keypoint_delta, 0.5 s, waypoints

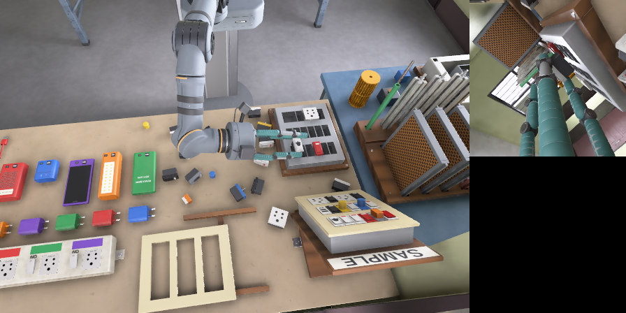R 177 679 431, 97 22 12, -22 98 -2, 52. Base. Camera 773, 0 87 49, 100 -1 0

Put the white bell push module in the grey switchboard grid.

R499511500498508500502491500 B500500500
